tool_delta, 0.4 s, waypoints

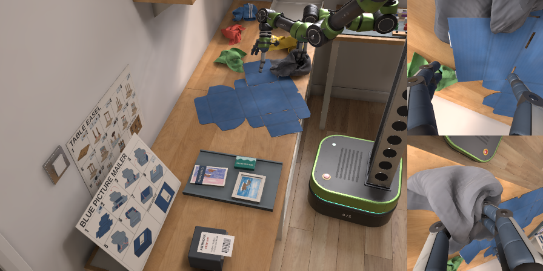R 396 1153 1724, -14 92 -37, 12 -36 -93, 0, tips 0 -12 147, 12 1 146, -12 1 146. L 174 1137 1703, -26 96 10, 13 14 -98, 122, tips 0 70 145, 12 -69 146, -12 -69 147. Base. Camera 1221, -7 70 72, 100 10 0

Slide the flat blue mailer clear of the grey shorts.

R501495500500501499500t500515494i500492496m500491496 L512504545496500500499t500500500i500500500m500500500 B500500500
